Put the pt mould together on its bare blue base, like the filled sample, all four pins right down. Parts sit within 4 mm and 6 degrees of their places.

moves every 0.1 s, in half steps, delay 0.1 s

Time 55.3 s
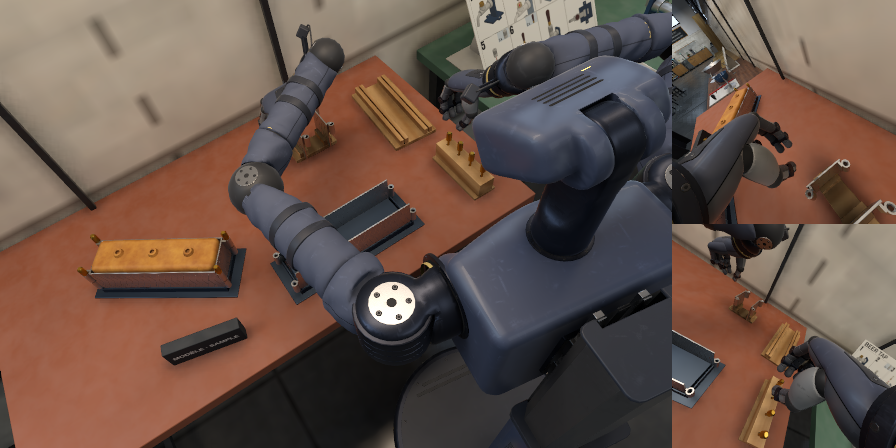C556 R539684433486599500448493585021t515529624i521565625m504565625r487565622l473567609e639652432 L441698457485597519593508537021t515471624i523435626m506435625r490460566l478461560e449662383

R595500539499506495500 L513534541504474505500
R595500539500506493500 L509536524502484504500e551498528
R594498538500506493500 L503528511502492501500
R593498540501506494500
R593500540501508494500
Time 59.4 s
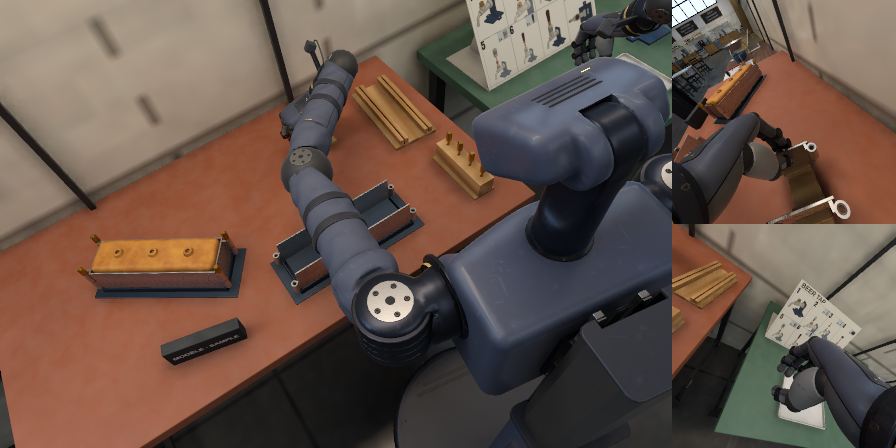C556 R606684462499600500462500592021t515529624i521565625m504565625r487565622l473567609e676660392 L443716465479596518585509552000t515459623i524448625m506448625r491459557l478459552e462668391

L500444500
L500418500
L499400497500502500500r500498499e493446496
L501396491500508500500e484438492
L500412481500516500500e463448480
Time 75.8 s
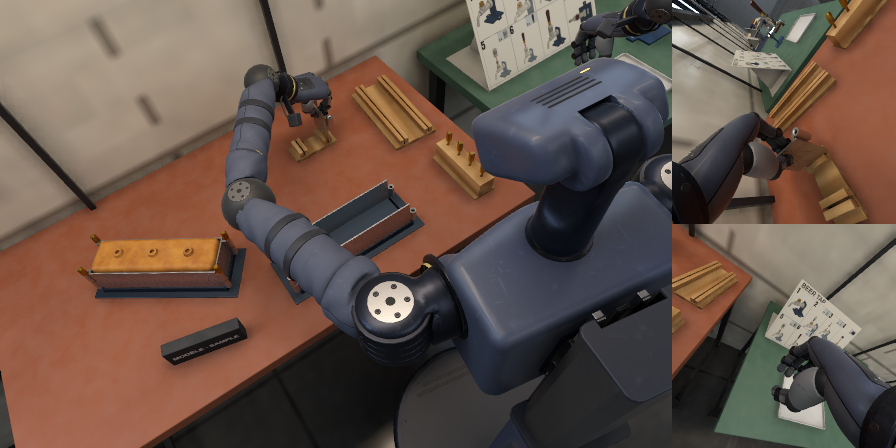C556 R606684462499600500462500592021t515529624i521565625m504565625r487565622l473567609e676660392 L458706474494596527413508452000t515459624i524448625m506448625r490458556l478458551e437664374

L504402493e501452498
L516414474500504500500e487458487
L532436447500508500500e467468461
L543460426500510500500e457482448
L549482415498512499500e457494443
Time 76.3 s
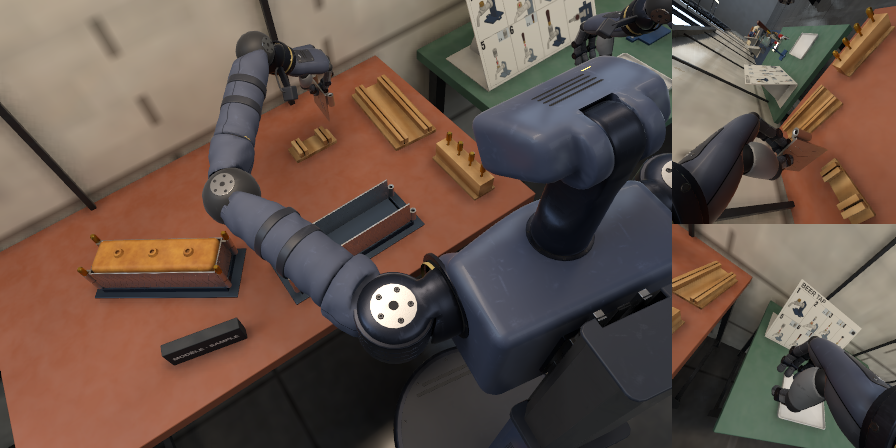C556 R606684462499600500462500592021t515529624i521565625m504565625r487565622l473567609e676660392 L465687464495596527410508457000t515459624i525448626m506448625r490457556l478458551e432654367

L553492413499514497500e460496443
L555498414498514499500
L555500414498514499500
L554500411498514499500
L554502411498514499500e477498453
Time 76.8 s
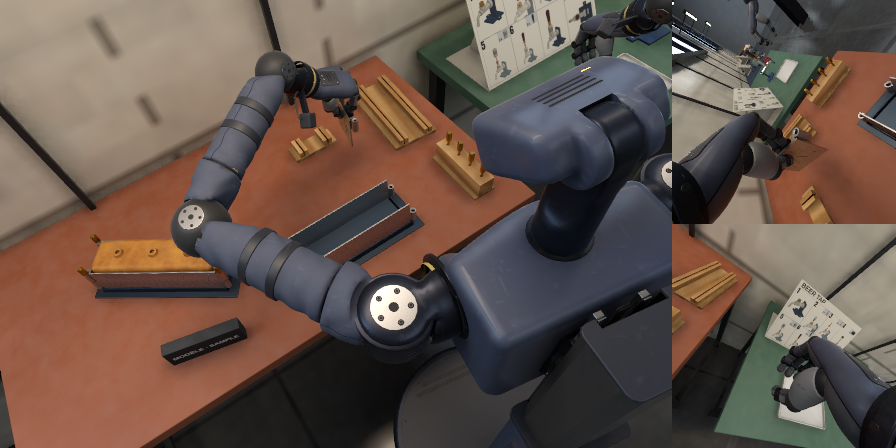C556 R606684462499600500462500592021t515529624i521565625m504565625r487565622l473567609e676660392 L480685440499596527405508469000t515459624i525448626m506448625r490457556l478458551e423654352

L553500413498512499500e481496458
L553502413498512499500e483500462
L554508416500514500500t504462477i493522487e486500466
L551520421500514500500e489506472
L544532428498512499500e490510475
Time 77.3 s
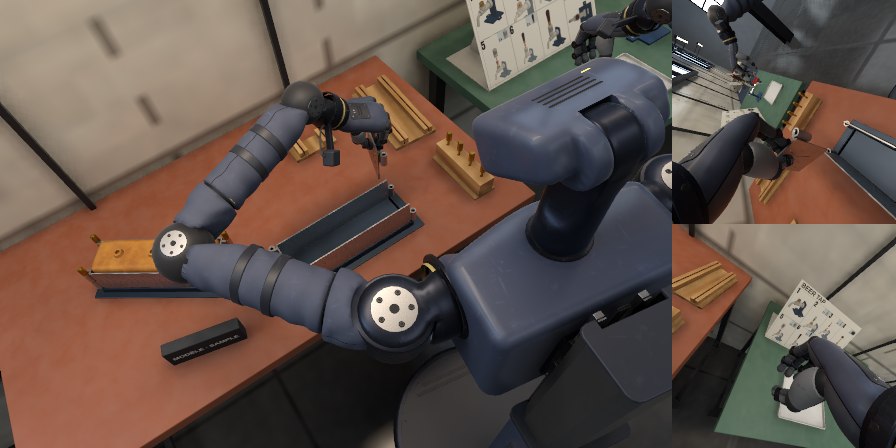C556 R606684462499600500462500592021t515529624i521565625m504565625r487565622l473567609e676660392 L495687417502596528402508480000t515459624i524448625m506448625r490457556l478458551e419654343

L531540449498508499500
L517538473
L506526490499502497500
L502512497
L500502500
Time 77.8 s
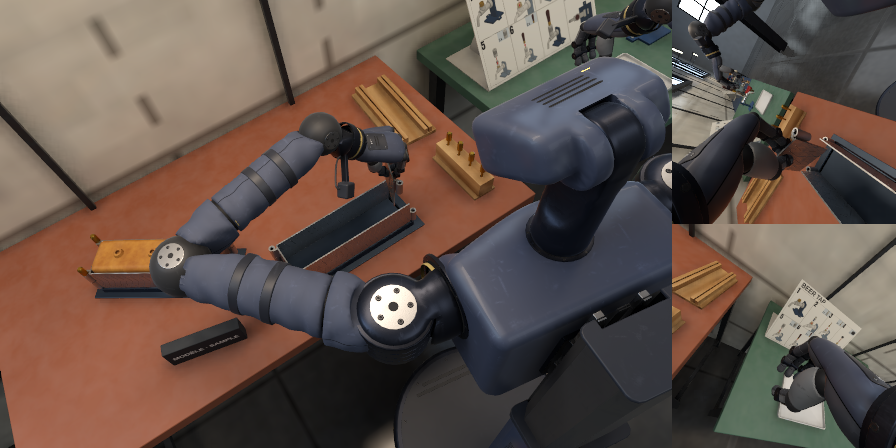C556 R606684462499600500462500592021t515529624i521565625m504565625r487565622l473567609e676660392 L499696410504596527402509484000t515459624i524448625m506448625r490457556l478458551e418657340

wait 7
L500500500
hold
hold
hold
L500510500501498498500
L500518500502498497500
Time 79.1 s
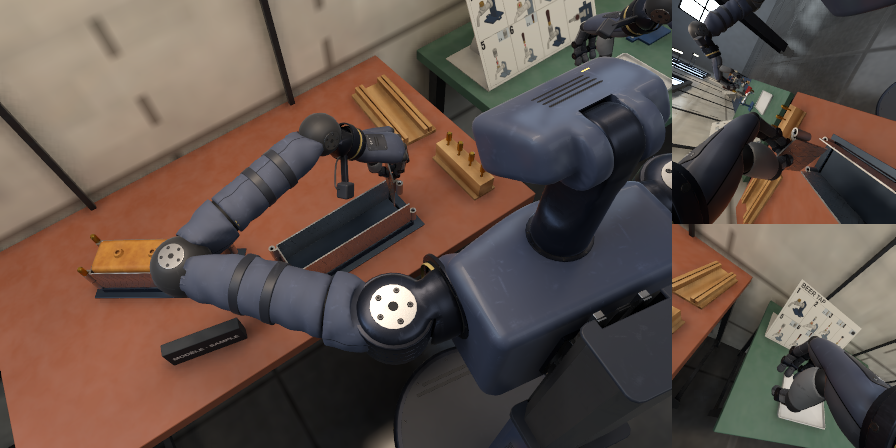C556 R606684462499600500462500592021t515529624i521565625m504565625r487565622l473567609e676660392 L499696410504596527402509484000t515459624i524448625m506448625r490457556l478458551e417657340

L500522500502500497500
L500522500501498498500
L505524503500484500500
L510526503500472500500
L513526506500468500500
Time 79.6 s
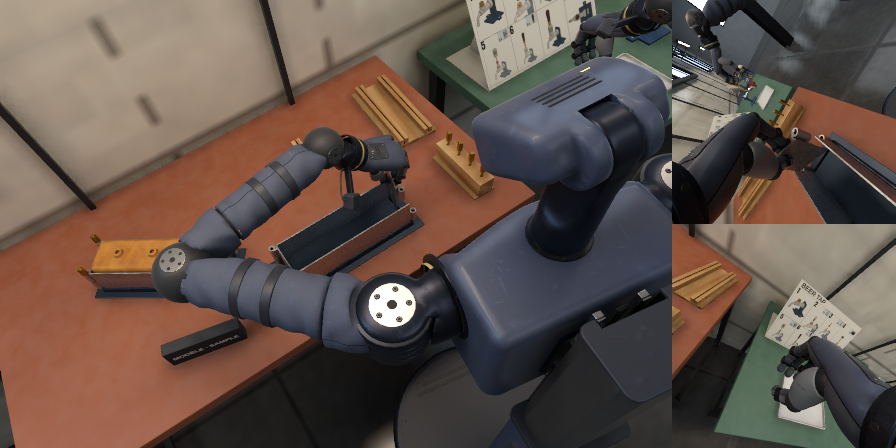C556 R606684462499600500462500592021t515529624i521565625m504565625r487565622l473567609e676660392 L500703411503596528404511473000t515459624i524448625m506448625r490457556l478458551e417660339

L513526506500466500500e504492512
L513526506502466501500e503494514
L511522505503470499500
L507512504501482498500
hold
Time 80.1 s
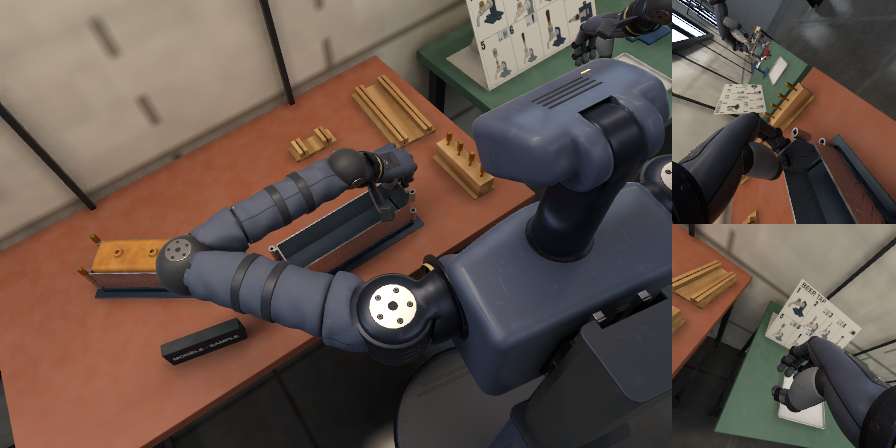C556 R606684462499600500462500592021t515529624i521565625m504565625r487565622l473567609e676660392 L503710412495596528415511448000t515459624i524448625m506448625r490457556l478458551e418660342

hold
hold
hold
L501510498
L499520497
L499522497
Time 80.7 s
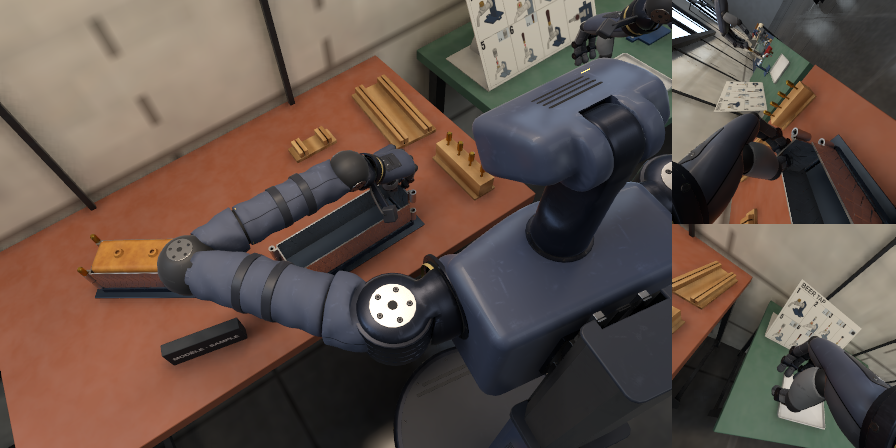C556 R606684462499600500462500592021t515529624i521565625m504565625r487565622l473567609e676660392 L503712412495596528415511448000t515459624i524448625m506448625r490457556l478458551e418661342

L498518499
L500516500
L500514500
L500514500
L500516500
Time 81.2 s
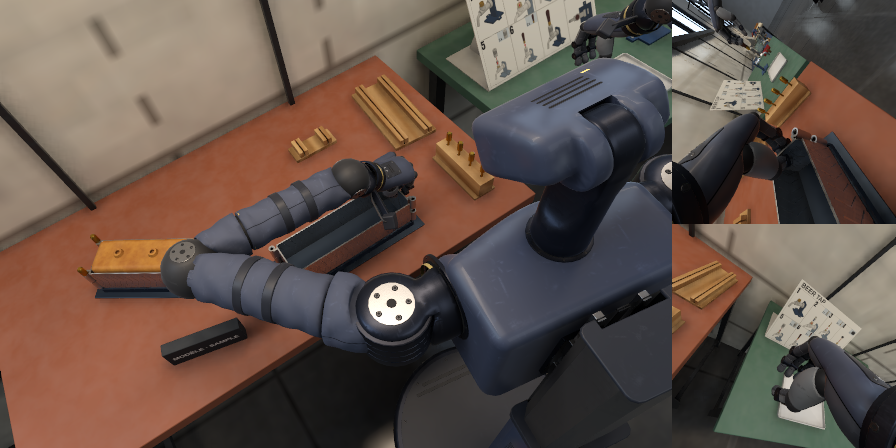C556 R606684462499600500462500592021t515529624i521565625m504565625r487565622l473567609e676660392 L503717412495596529415511448000t515459624i524448625m506448625r490457556l478458551e418664342

L500516500
L500512500
L501506498
Lt504463478i494523487
hold
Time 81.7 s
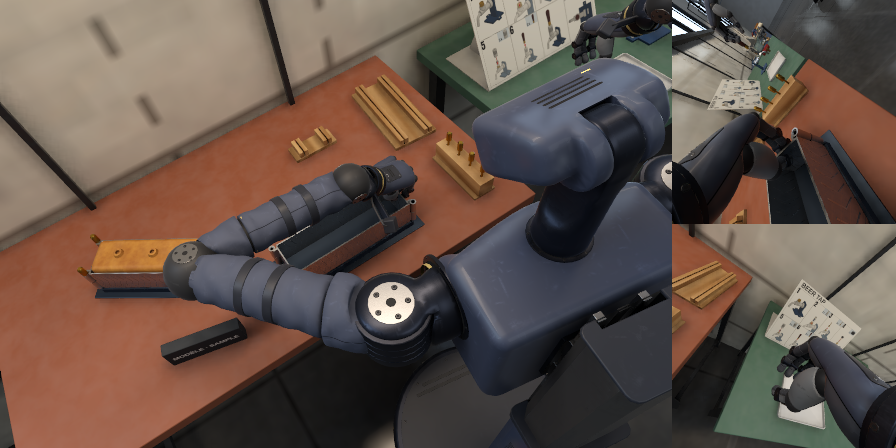C556 R606684462499600500462500592021t515529624i521565625m504565625r487565622l473567609e676660392 L503719412495596529415511448000t514460624i523448625m506448625r490457556l478458551e418665342

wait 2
Lt502480491i497512495m500509495
R502498501 Lt501500500i501500500m500501500
Lt500501500i500498500m500499500
Lt500502500i500497500m500497500
Lt500503500i500497500m499496500
L499496502t500508500i500491500m499492500r500501502l500501501
R498500499 L500480500t501509500i500490500m500491500r500504504l500500503
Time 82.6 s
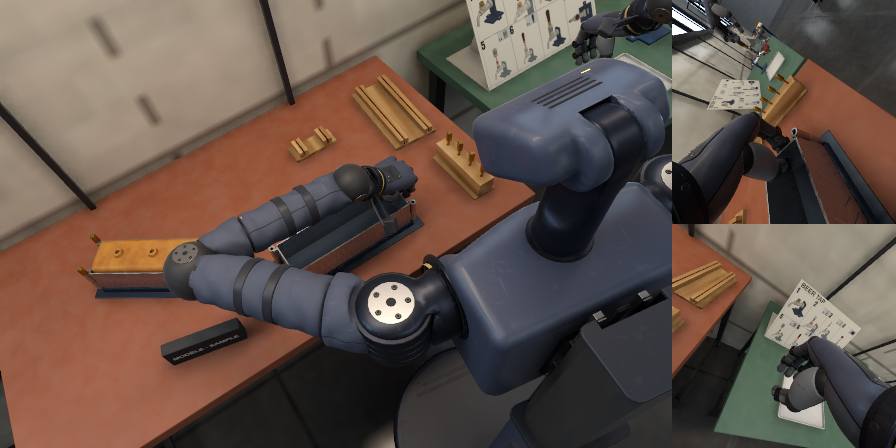C556 R606683462499600500462500592021t515529624i521565625m504565625r487565622l473567609e676660392 L503719412495596528415511448007t514464624i523443625m505442625r490457556l478458551e418665342

L500460500i500492500r500501505l500501504
L503432499r500501503l501503504
L512414503497500501500t500503500i501497500m500497500r500499505l501502505e504444512
L546426514491504499500
L580452526487508499500i500498500m500498500
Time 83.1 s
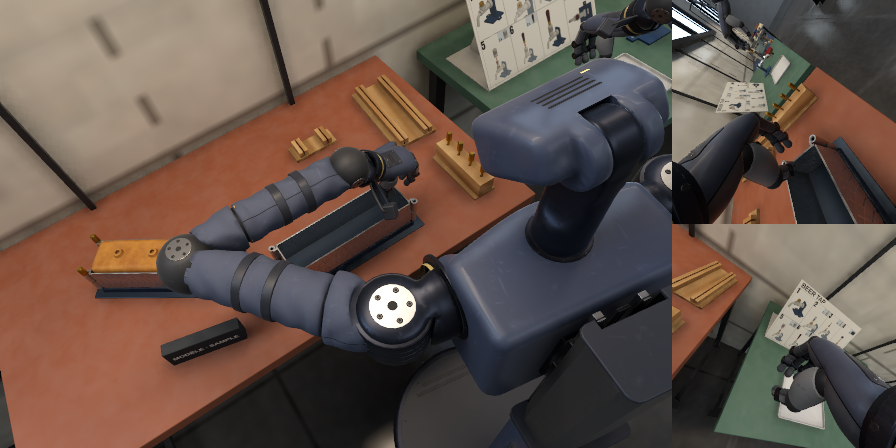C556 R606683462499600500462500592021t515529624i521565625m504565625r487565622l473567609e676660392 L505703412495596527415511448022t515472624i524435625m506435625r490459562l479461557e420655347

R502502504498502499500 L601476531482512499500r500500502l500500502
L607490532480512497500
R500500500500500500500 L608498531480512497500r500501501e583484602
R499498497 L604502528482512499500r500501501
L600512528484510500500
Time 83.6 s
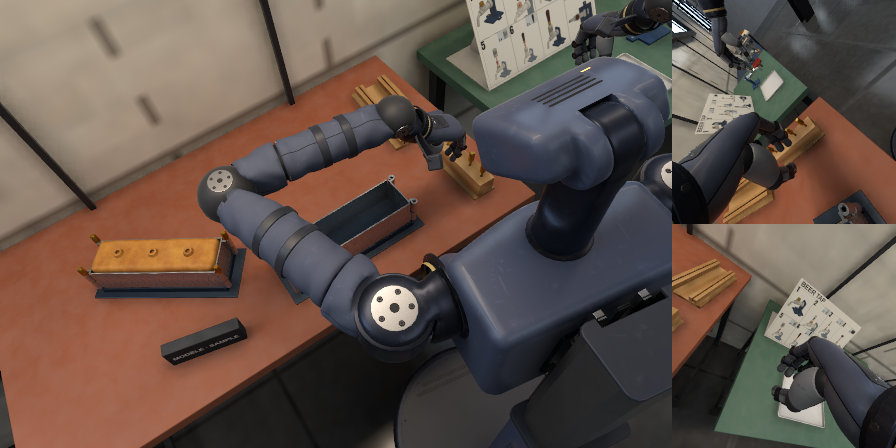C556 R606684462500600500462500593021t515529624i521565625m504565625r487565622l473567609e676660393 L533699420499599510410503457025t515473624i523433625m506433625r490459565l478461560e441650376

L590522525485508498500
L560530518489506498500
L530530509496504500500
L509518501
hold
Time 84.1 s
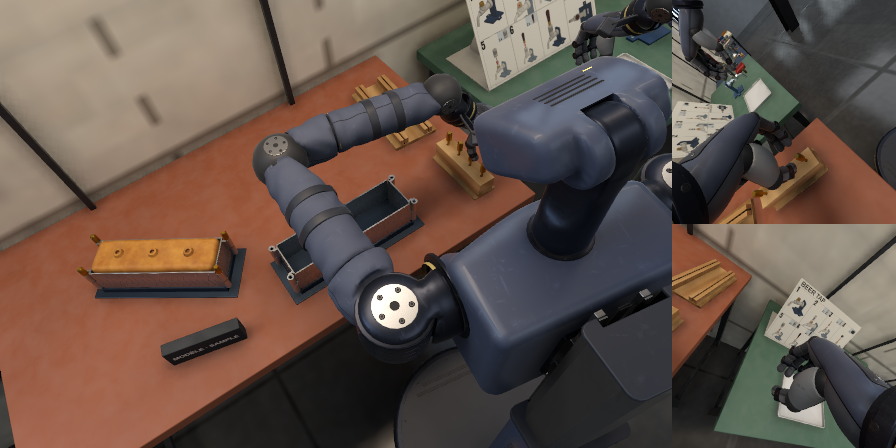C556 R606684462500600500462500593021t515529624i521565625m504565625r487565622l473567609e676660392 L550705425499600499407499463025t515473624i523433625m506433625r490460566l478461560e454655387

L498500499
hold
hold
hold
hold
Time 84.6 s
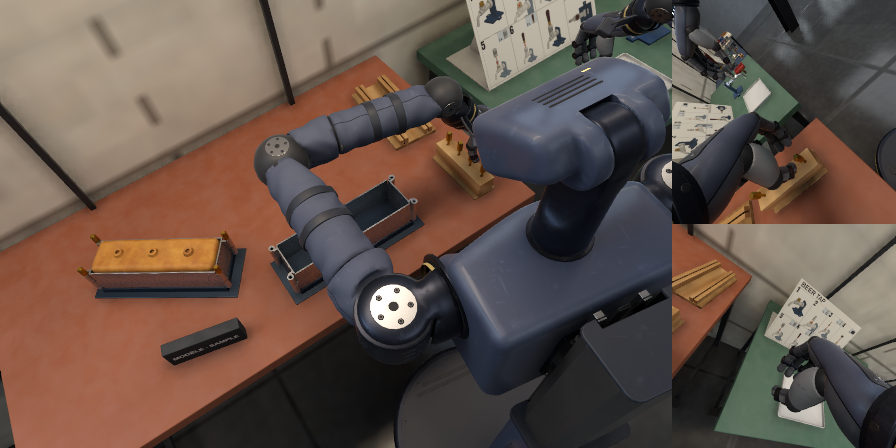C556 R606684462500600500462500593021t515529624i521565625m504565625r487565622l473567609e676660392 L550706425500600500407500462025t515473624i523433625m506433625r490460566l478461560e454655386

L500510500
L500522500
L500532500
L500536500t500497500i500504500m500504500e503512502
L500530500i500505500m500505500
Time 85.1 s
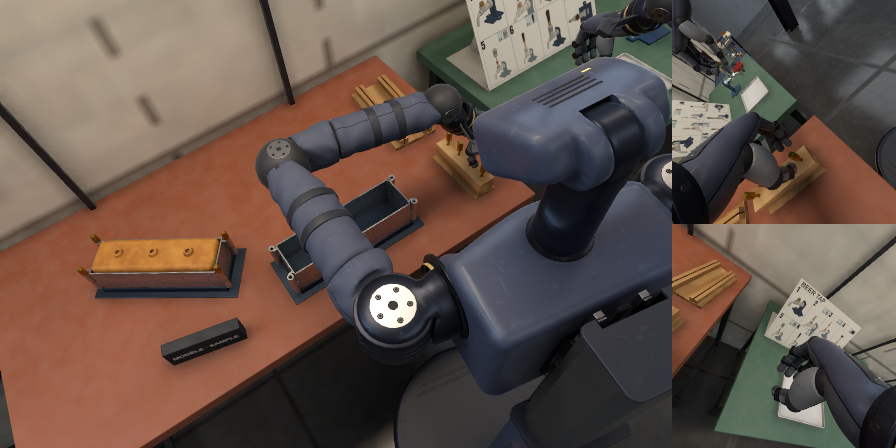C556 R606684462500600500462500593021t515529624i521565625m504565625r487565622l473567609e676660393 L550712425500600500407500462024t515473624i523434625m506434625r490460566l478461560e454658387

L500522500t500497500i500505500
L500512500t500497501i500505500m500505500
Li500505500m500505500
Lt500497500i500505500m500505500
Lt500494500i500506500m500505500
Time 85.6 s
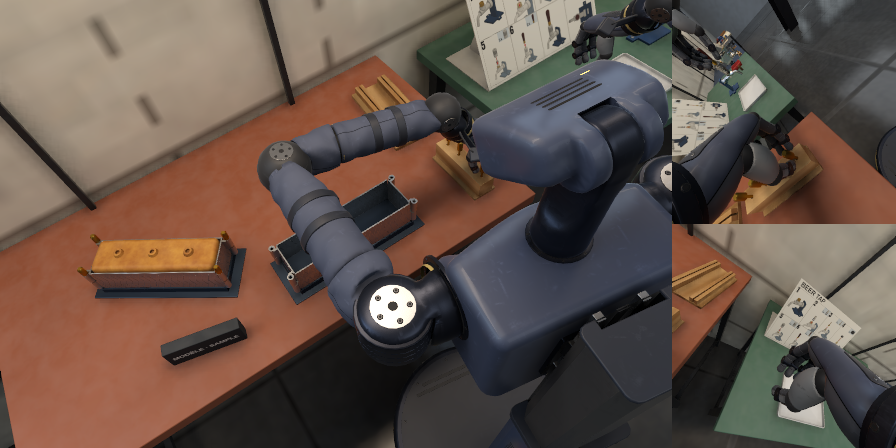C556 R606683462500600500462500593021t515529624i521565625m504565625r487565622l473567609e676660393 L550715425500600500407500462011t515468625i524442626m506442625r490460566l478461560e454659387

Lt500494500i500506500m500505500
Li500506500m500505500
Lt500496499i499502499m500502499
Lt501489496i499504498m500504497r500500498l500500498
L500498500t502482493i498507496m500507495r500500497l501500497
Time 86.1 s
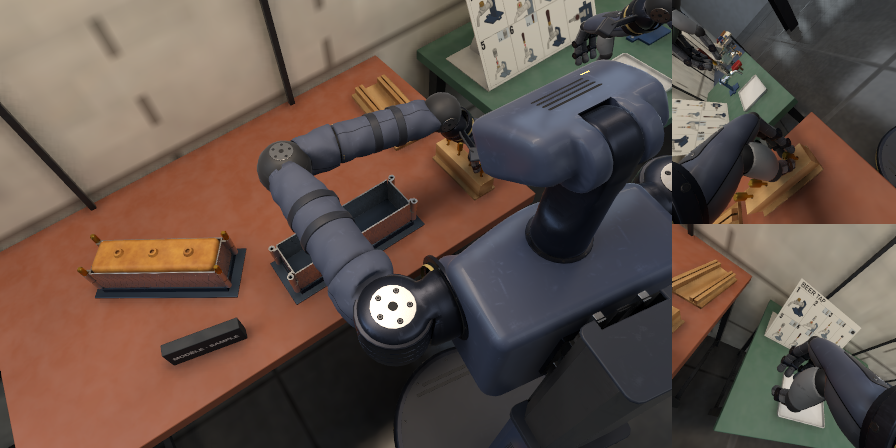C556 R606684462500600500462500593021t515529624i521565625m504565625r487565622l473567609e676660393 L550715425500600500407500462006t515466625i524445626m506445626r490460566l478461560e454659387

L500482500
L500462500t502483494i498510496m499510496r500500497l501499497
L500434500r500500497
L498412499l501500498
L495402497r500500497l500500498e500446493
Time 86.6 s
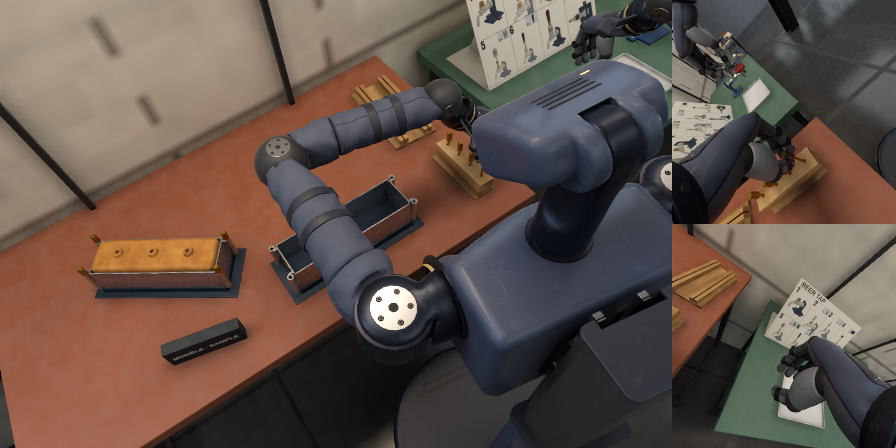C556 R606684462500600500462500593021t515529624i521565625m504565625r487565622l473567609e676660393 L550702425500600500407500462003t515464624i525446625m506446625r490460561l479460555e454653386

L486402492e489450487
L459422479m500508496r500499497l500500498e466466472
L430450465e439482454
L411472458t501483494l500499498e424498440
L404488453498500499500r499499498e422510432
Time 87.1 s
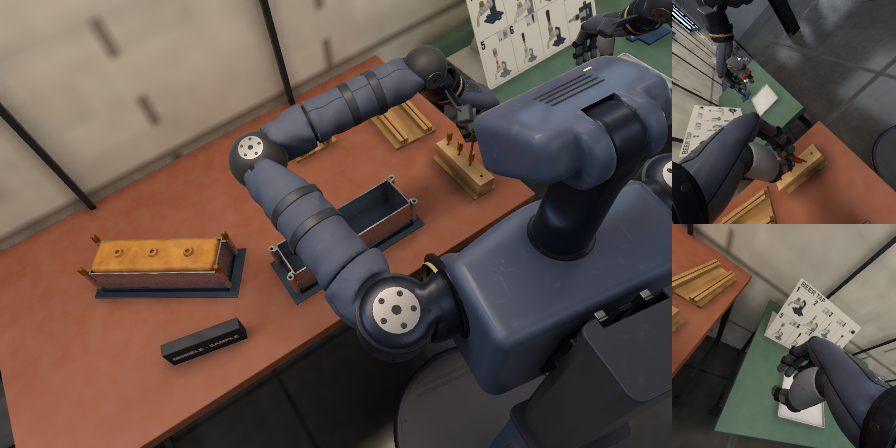C556 R606684462500600500462500593021t515529624i521565625m504565625r487565622l473567609e676659392 L534683417500600501407500462003t516464624i525446625m506446625r491459558l479460552e442645376

L404502453e424520425
L407512453e432526423
L417528459r500498499l500499499e439526423
L430542465e451530430
L455544477
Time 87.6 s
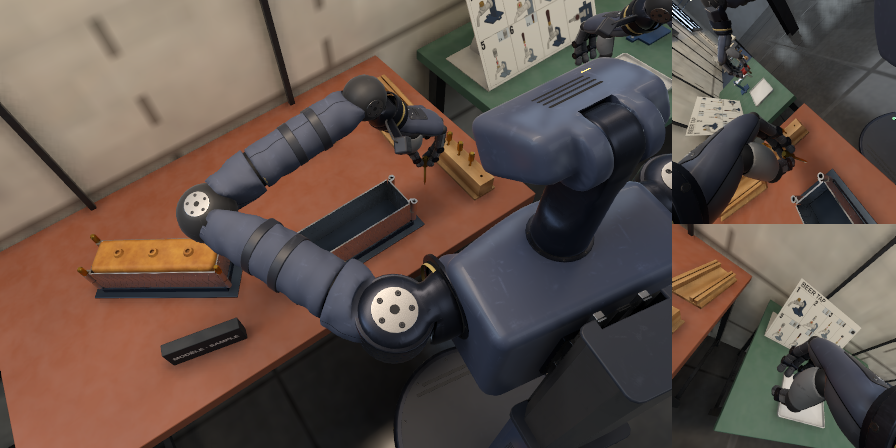C556 R606683462500600500462500593021t515529624i521565625m504565625r487565622l473567609e676660392 L513689406500600500407500462003t516464624i525446625m506446625r490457556l478458551e425652356

L482536491
L497522498
L500508500
hold
hold
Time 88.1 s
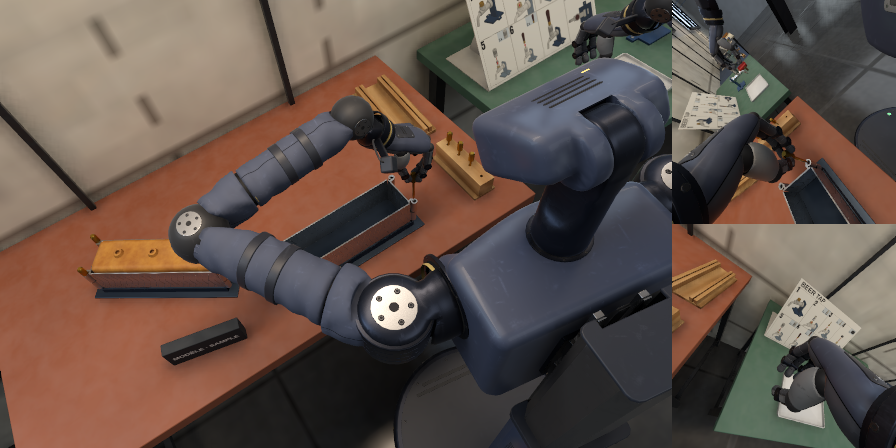C556 R606684462500600500462500593021t515529624i521565625m504565625r487565622l473567609e676660393 L511694405500600500407500462003t516464624i525446625m506446625r490457556l478458551e423655353

hold
hold
hold
L501506498504500500500
L501512498510500499500
L499514497
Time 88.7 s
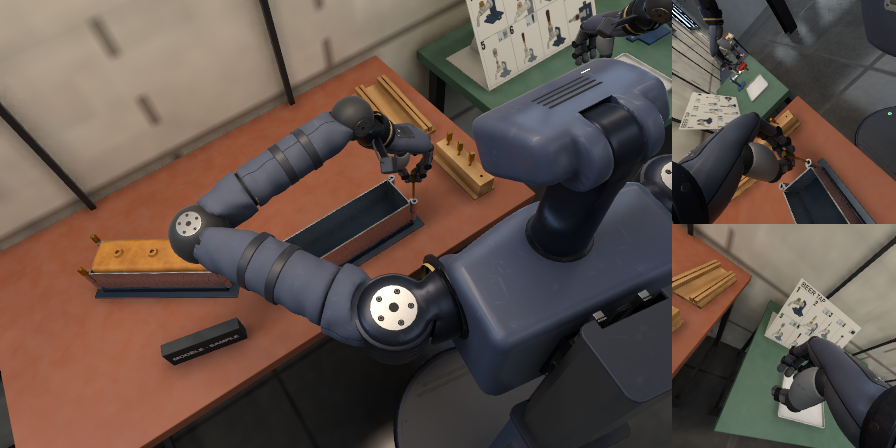C556 R606684462500600500462500593021t515529624i521565625m504565625r487565622l473567609e676660393 L511695405500600502407501462003t516464624i525446625m506446625r490457556l478458551e422656352

L499516497503500499500
L498524499
L497532498
L497534498
L497532498
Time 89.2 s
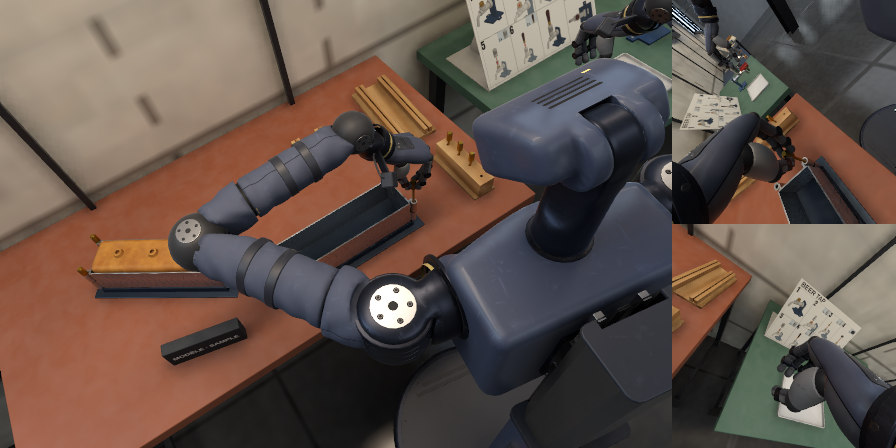C556 R606684462500600500462500593021t515529624i521565625m504565625r487565622l473567609e676660393 L510701405500600504407502462003t516464624i525446625m506446625r490457556l478458551e422660351

L498534499
L501536498
L501534498
L500526500
L500514500
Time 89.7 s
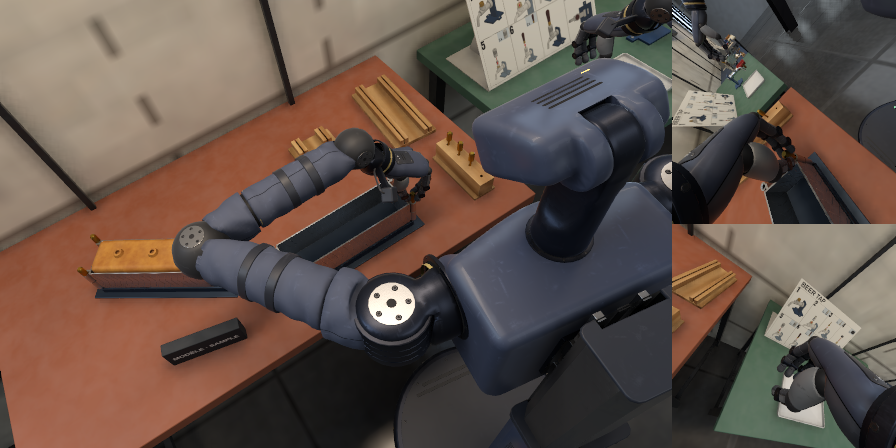C556 R606684462500600500462500593021t515529624i521565625m504565625r487565622l473567609e676660393 L510711405500600504407502462003t516464624i525446625m506446625r490457556l478458551e421664350

hold
hold
hold
L498502499
hold
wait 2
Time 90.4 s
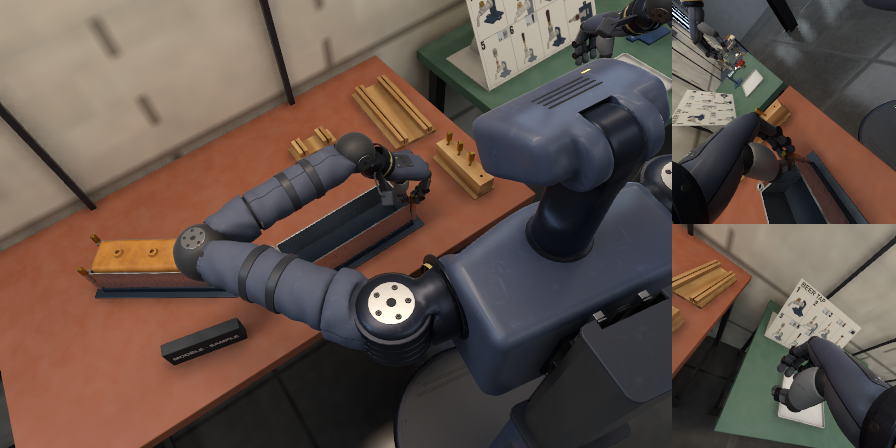C556 R606684462500600500462500593021t515529624i521565625m504565625r487565622l473567609e676660393 L510711405500600505407502462003t516464624i525446625m506446625r490457556l478458551e421664350

L500502500t500491497i498505498m500504498
Lt500501500i500501500m500501500
Lt500502500i500498500m500498500
L500498500t500503500i500497500m500497500e498494499
L500486500t500503500i500496500m500496500e499484502
L502470501t500507500i500490500m500490500r500501502l500501501
L513452510t500507500i500490500m500490500r500504504l501503503
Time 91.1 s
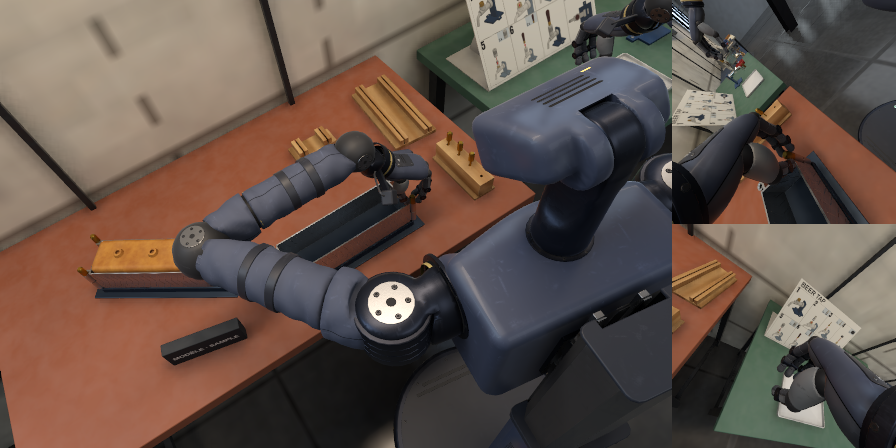C556 R606684462500600500462500593021t515529624i521565625m504565625r487565622l473567609e676661393 L510710405500600504407502462011t515468624i525442626m506442625r490457556l478458551e421662351

L528442524t500504500i499492500r500501505l500501504
L548456541497500501500i499497500r500501503l500501503
L565474554r500499505l500499504
L575488562497500501500l501501504
L575496562l501501504e564486576
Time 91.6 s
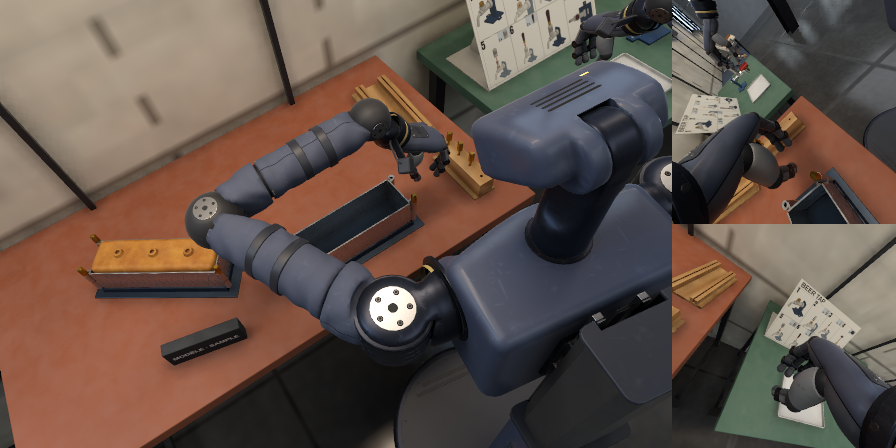C556 R606684462500600500462500593021t515529624i521565625m504565625r487565622l473567609e676661393 L524699416500600502407501462025t515473624i524433626m506433625r490459563l478460557e433657368

L574502559498500499500r500500502e566488568
L572506558498500499500
L565516554r500501501
L556524546500500500500r500501501
L537530532
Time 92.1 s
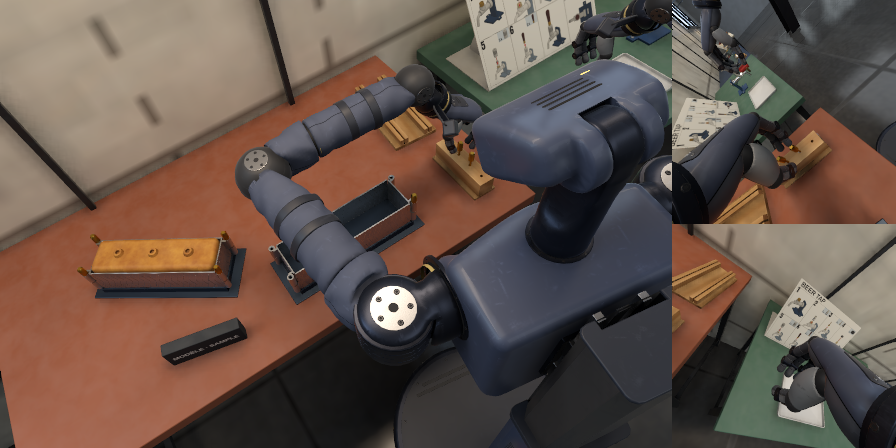C556 R606684462500600500462500593021t515529624i521565625m504565625r487565622l473567609e676660393 L543702431500600500407500463025t515473624i524433626m506433625r490459565l479461559e451657385

L517528515
L504516505
hold
hold
hold
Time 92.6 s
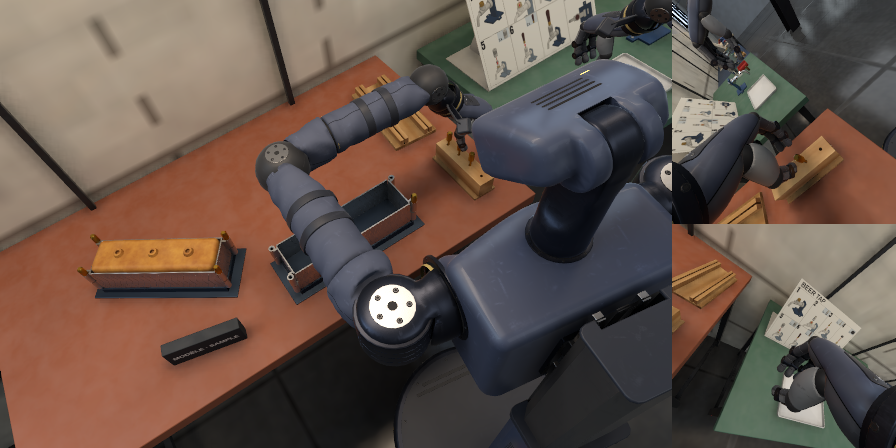C556 R606683462500600500462500593021t515529624i521565625m504565625r487565622l473567609e676660393 L545705434500600500407500463025t515473624i524433626m506433625r490460566l479461559e453659386

hold
hold
L498510499
L501522498
L501532498
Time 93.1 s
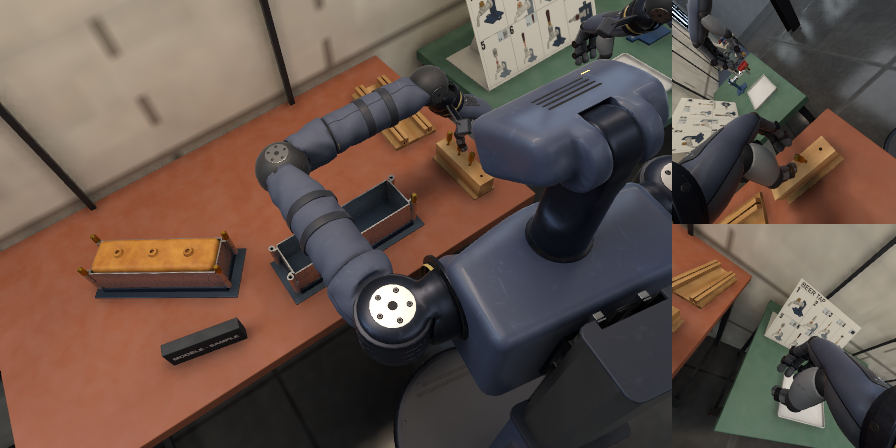C556 R606683462500600500462500593021t515529624i521565625m504565625r487565622l473567609e676660393 L545707434500600500407500462025t515473624i524433626m506433625r490460566l479461559e453660386

L500534500498500499500t500496500i500505500m500504500
L500530500t500495500i500506500m500505500
L500524500t500495500i500506500m500505500e502502501
L500514500t500495500i500506500m500505500e500496500
Lt500496500i500506500m500505500
